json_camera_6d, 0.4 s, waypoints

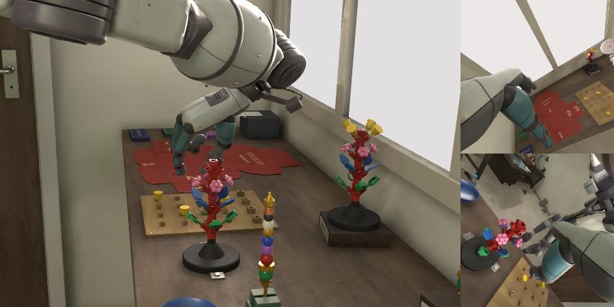R -68 24 1087, -25 82 51, -90 -1 -44, 16, tips 22 33 153, 23 84 155, 9 54 93. L -210 -464 1349, -2 96 27, -97 4 -23, 119, tips 22 14 152, 30 -130 154, 6 -130 154. Camera 463, 2 -96 -27
{"right": {"position": [-0.068, 0.024, 1.087], "rotation": [0.357, 0.566, -0.743, -0.899, -0.007, -0.438], "gripper": 0.016, "thumb": [0.022, 0.033, 0.153], "index": [0.023, 0.084, 0.155], "middle": [0.009, 0.054, 0.093]}, "left": {"position": [-0.210, -0.464, 1.349], "rotation": [0.237, 0.269, -0.933, -0.971, 0.043, -0.234], "gripper": 0.119, "thumb": [0.022, 0.014, 0.152], "index": [0.030, -0.130, 0.154], "middle": [0.006, -0.130, 0.154]}}

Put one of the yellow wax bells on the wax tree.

{"right": {"position": [-0.089, 0.068, 1.151], "rotation": [0.527, 0.543, -0.654, -0.799, 0.054, -0.599], "gripper": 0.017, "thumb": [0.021, 0.032, 0.153], "index": [0.023, 0.084, 0.155], "middle": [0.009, 0.055, 0.093]}, "left": {"position": [-0.210, -0.464, 1.348], "rotation": [0.236, 0.271, -0.933, -0.971, 0.044, -0.233], "gripper": 0.119, "thumb": [0.022, 0.014, 0.152], "index": [0.030, -0.130, 0.154], "middle": [0.006, -0.130, 0.154]}}
